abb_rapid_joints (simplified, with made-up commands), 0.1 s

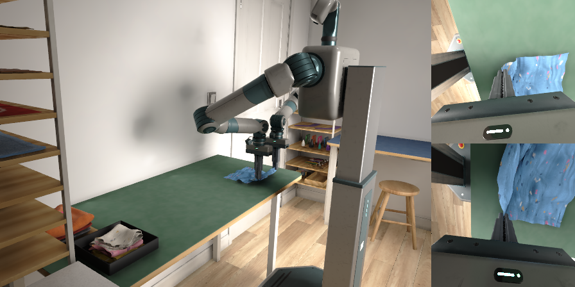R joints 62 39 -111 128 -132 76 8, 343 -160 832, -3 1 -100, 100 1 -3, 3. L joints 60 20 -108 121 52 -82 18, 340 33 831, -3 0 -100, 100 1 -3, 2. Torso joints 856. Base. Camera -464 1469 1396, 58 -78 -24, -80 -61 2
T_ROB_R: MoveAbsJ [61.6,38.7,-111.2,128.3,-131.6,75.6,8.4], v10, fine, tool0;
T_ROB_R: g_MoveTo 2.7;
T_ROB_L: MoveAbsJ [59.6,20.1,-107.9,120.8,51.8,-82.2,18.3], v10, fine, tool0;
T_ROB_L: g_MoveTo 2.3;
Set_torso [856.3];
Set_base [0.0,0.0,0.0];

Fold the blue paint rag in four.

T_ROB_R: MoveAbsJ [65.7,38.9,-109.1,125.8,-121.7,74.4,3.0], v200, fine, tool0;
T_ROB_R: g_MoveTo 4.5;
T_ROB_L: MoveAbsJ [63.3,20.7,-105.5,118.4,60.4,-80.5,13.5], v150, fine, tool0;
T_ROB_L: g_MoveTo 4.1;
Set_base [0.0,0.2,0.0];
